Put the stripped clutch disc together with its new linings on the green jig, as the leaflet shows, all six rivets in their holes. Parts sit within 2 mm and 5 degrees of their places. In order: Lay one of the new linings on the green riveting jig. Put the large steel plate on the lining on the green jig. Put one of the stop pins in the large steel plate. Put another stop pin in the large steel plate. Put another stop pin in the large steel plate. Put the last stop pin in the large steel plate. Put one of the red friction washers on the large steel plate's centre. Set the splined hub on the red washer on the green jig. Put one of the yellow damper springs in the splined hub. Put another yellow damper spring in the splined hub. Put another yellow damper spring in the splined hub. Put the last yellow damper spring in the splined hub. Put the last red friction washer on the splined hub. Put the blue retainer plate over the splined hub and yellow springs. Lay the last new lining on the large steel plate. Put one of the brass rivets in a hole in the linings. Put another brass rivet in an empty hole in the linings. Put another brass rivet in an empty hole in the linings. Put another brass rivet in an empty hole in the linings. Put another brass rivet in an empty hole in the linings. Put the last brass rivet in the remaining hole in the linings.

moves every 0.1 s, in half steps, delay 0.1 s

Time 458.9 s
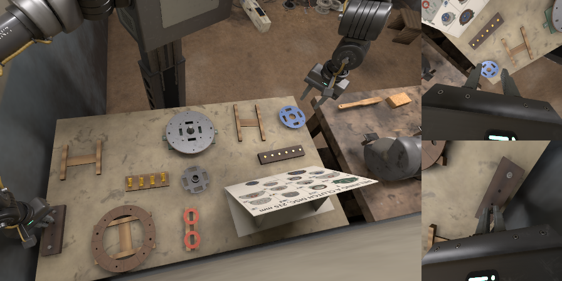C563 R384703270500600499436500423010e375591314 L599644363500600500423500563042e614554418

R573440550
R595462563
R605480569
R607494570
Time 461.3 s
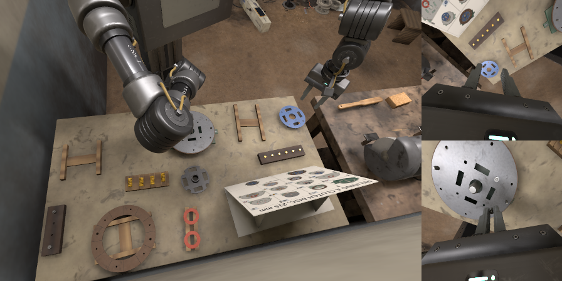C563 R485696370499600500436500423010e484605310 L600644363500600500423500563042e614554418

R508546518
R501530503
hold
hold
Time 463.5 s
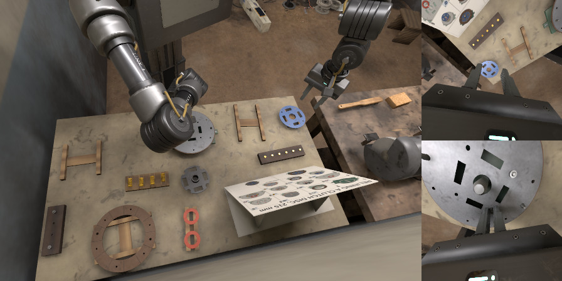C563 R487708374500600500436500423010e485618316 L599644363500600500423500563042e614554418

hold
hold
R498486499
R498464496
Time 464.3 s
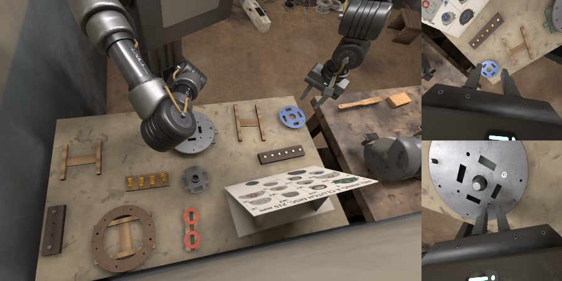C563 R484698370500600500436500423020e485610312 L599644363500600500423500564042e614554418

R424492401500500500504e331470421
R421502398e305470433
R424504401
R424502404
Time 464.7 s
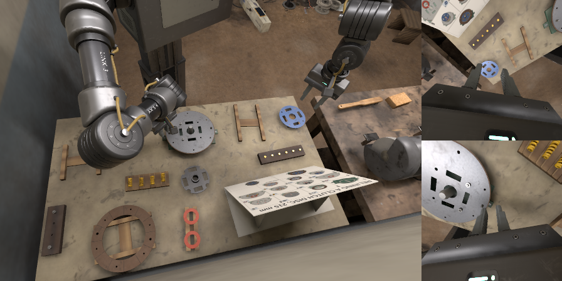C563 R470695352500600500436500423020e454603297 L599644363500600500423500564042e614554419

R424502404
R424502404
R422502405
R420502404e364462538
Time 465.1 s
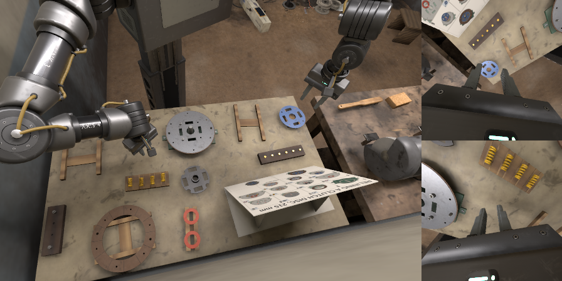C563 R455696332500600500436500423024e414596296 L599644363500600500423500563042e614554419

R421502402
R423502403
R420500407
R419500406
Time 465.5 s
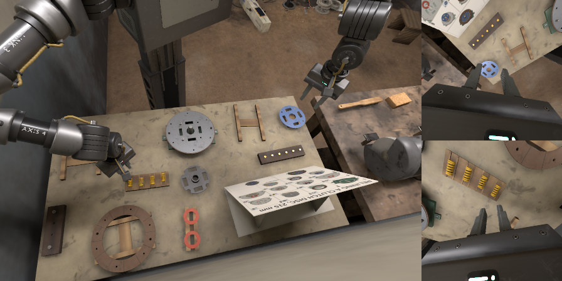C563 R439696312500600500436500423024e390590305 L599644363500600500423500564042e614554419

R420502404
R420502404
R420502404
R420500404
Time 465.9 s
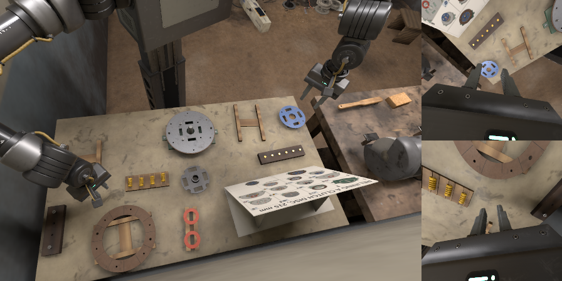C563 R422697293500600500436500423024e379588311 L599644363500600500423500563042e614554419

R420502407
R420502407
R422506408
R420510404
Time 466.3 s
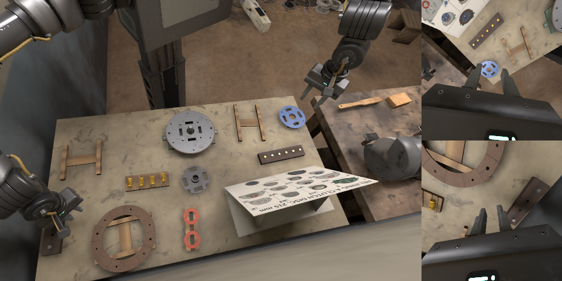C563 R406697274500600501436501423024e378588312 L599644363500600500423500564042e614554419

R426518412
R435528422
R452536444
R474540466
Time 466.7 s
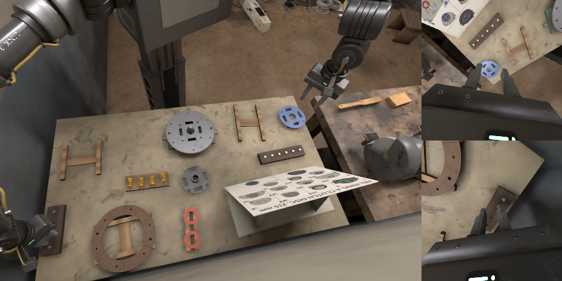C563 R391700256501600501436501423024e388594306 L599644363500600500423500564042e614554419

R489534484
hold
hold
R501500503
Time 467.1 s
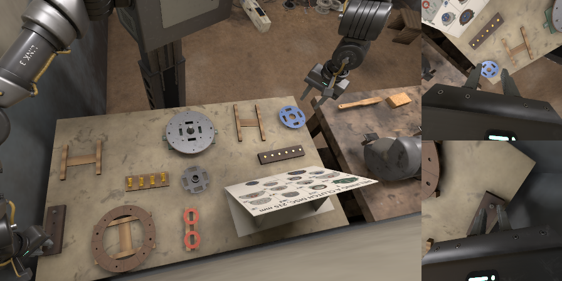C563 R387707251500600500436500423024e395601304 L599644363500600500423500563042e614554419

hold
R500504500
R500514500
R500524500
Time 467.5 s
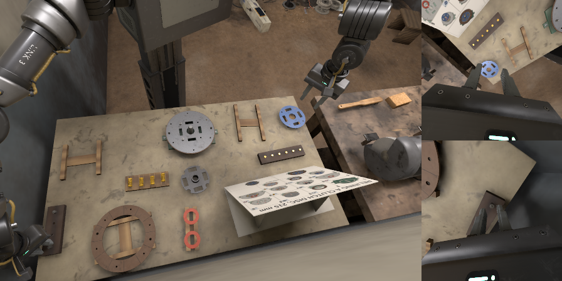C563 R387707251500600500436500423024e395601304 L599644363500600500423500563042e614554419

R502526501
R500524500
R502518501
R500512500
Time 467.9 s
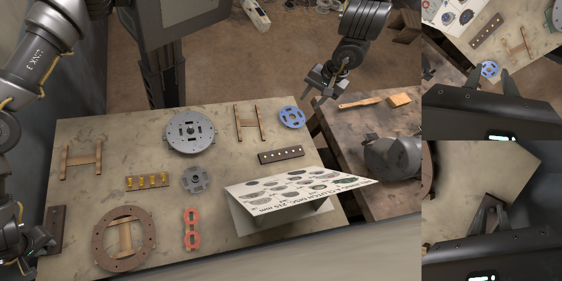C563 R387712251500600500436500423024e398606304 L599644363500600500423500564042e614554419

hold
hold
hold
R500500500500500500476
hold
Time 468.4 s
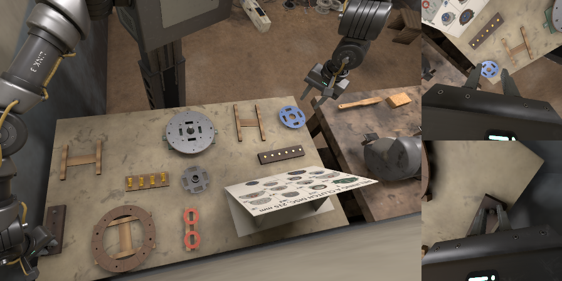C563 R387713251500600500436500423024e399607304 L599644363500600500423500563042e614554419

hold
hold
hold
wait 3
R500492500
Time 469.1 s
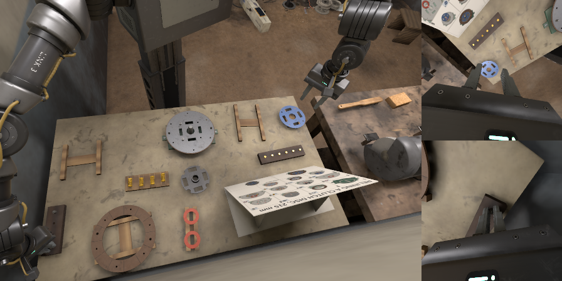C563 R387714251500600500436500423010e399607304 L599644363500600500423500563042e614554419

R499484502
R499472502
R501462503
R506442506
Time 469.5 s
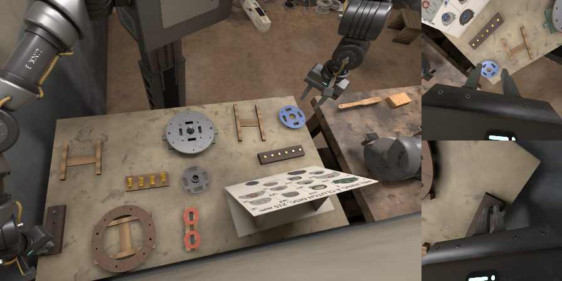C563 R387710251500600500436500423010e397604304 L599644363500600500423500563042e614554419

R513426513
R540428535
R567440560
R587462577e450462526
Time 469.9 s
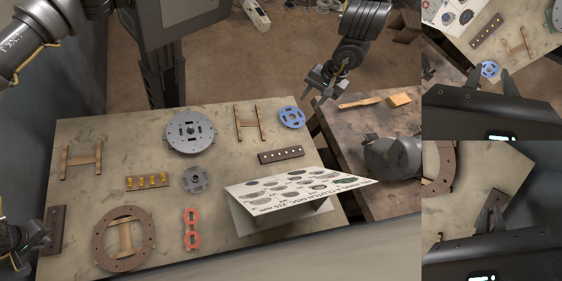C563 R392697256500600499436499423010e387593306 L599644363500600500423500563042e614554418

R594480581e471476518
R597494583
R597500583
R595502584
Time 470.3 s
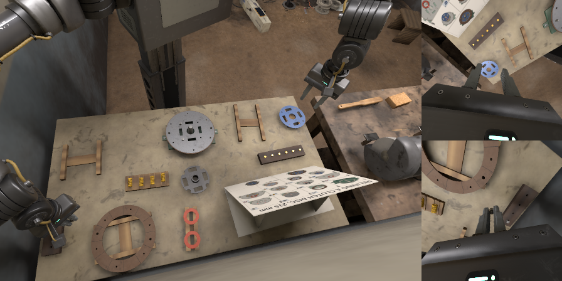C563 R411692272499600499436499423010e380587311 L599644363500600500423500563042e614554419

R596500585
R596500585
R594500585e544504473
R595500584e557502466
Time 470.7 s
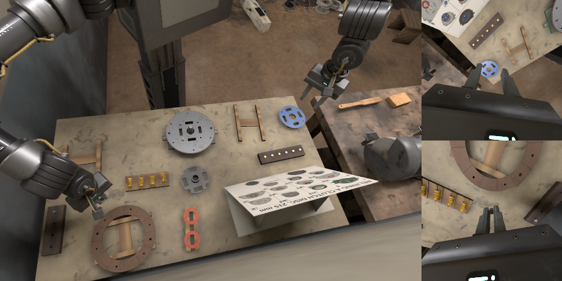C563 R430693289500600500436499423010e383588308 L599644363500600500423500563042e614554418

R597500583
R599500584
R596500585
R596500585
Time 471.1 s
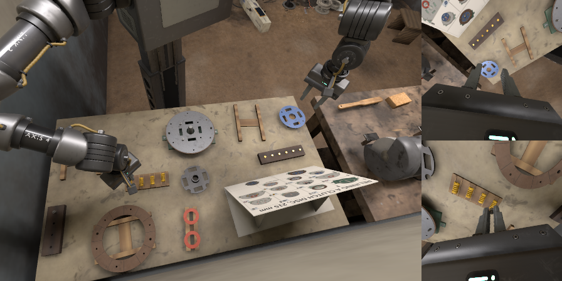C563 R450693306500600500436500423010e397590301 L599644363500600500423500563042e614554418

R595500584e619520468
R596500582e634518474
R596498582e642520484
R595500584e649520495
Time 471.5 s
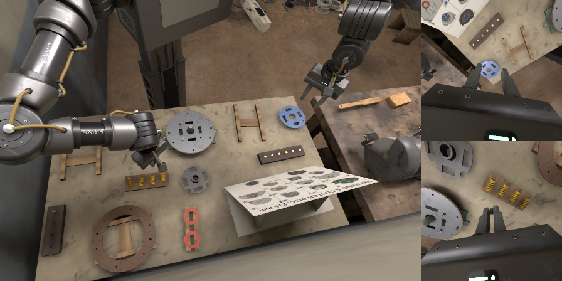C563 R469693323500600500436500423010e420594295 L599644363500600500423500563042e614554418

R595500584
R596500585
R595500584
R595502584e644514543
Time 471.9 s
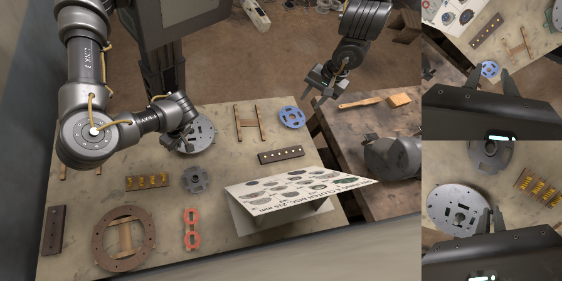C563 R489693340500600500436500423010e451598296 L599644363500600500423500564042e614554418

R591508582e644498555
R580524568e618506556
R563542554e582526551
R535552532
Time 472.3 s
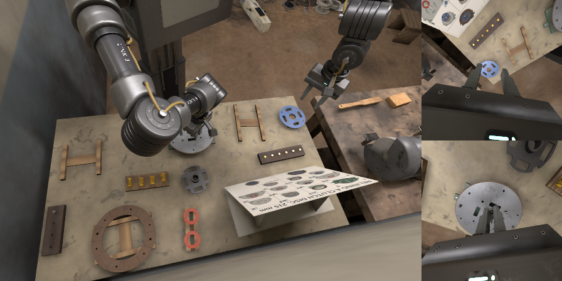C563 R506696355499600500436500423010e479600306 L599644363500600500423500564042e614554418

R513546513
R502528501
hold
hold
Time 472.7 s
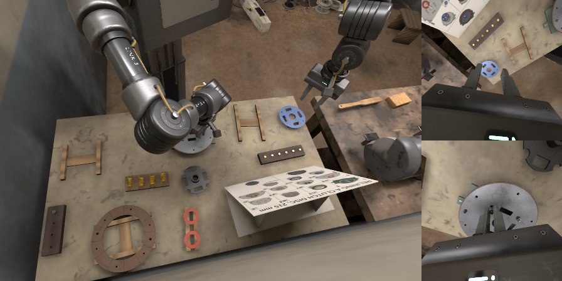C563 R509704358500600500436500423010e484607311 L599644363500600500423500564042e614554418

hold
R500500500
hold
R498502499
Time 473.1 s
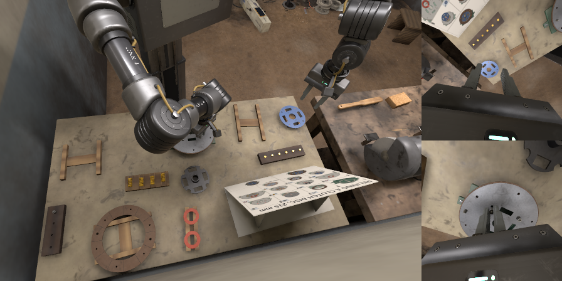C563 R510704358500600500436500423010e484607311 L599644363500600500423500563042e614554418

R500506500
R500508500
R502510501
R500510500
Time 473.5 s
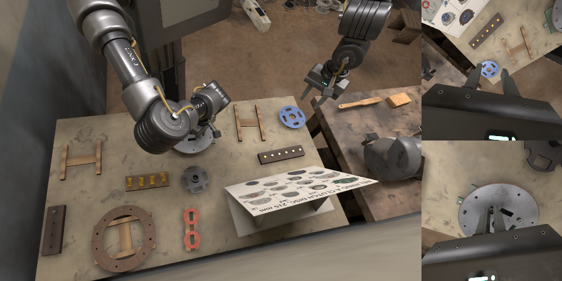C563 R510705358500600500436500423010e484608311 L599644363500600500423500563042e614554418

R499510502
R498510499
R500510500
R500508500
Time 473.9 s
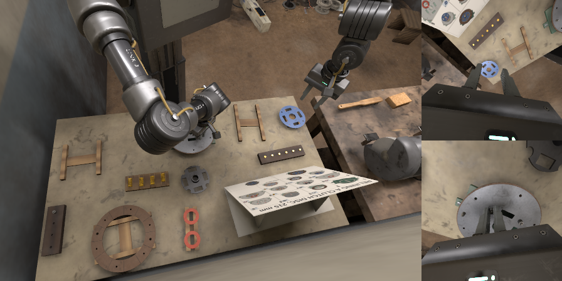C563 R509707358500600500436500423010e483609311 L599644363500600500423500563042e614554419

hold
hold
R500500500500500500510
hold
hold
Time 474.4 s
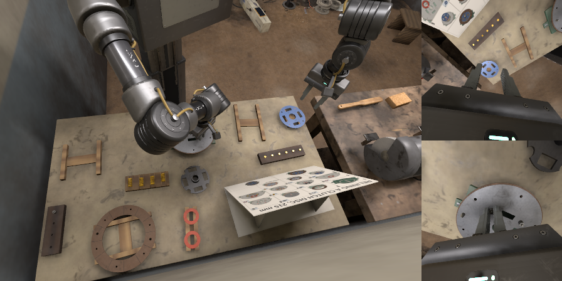C563 R510708358500600500436500423010e483610311 L599644363500600500423500563042e614554418

hold
R500496500
R498476499
R494454494
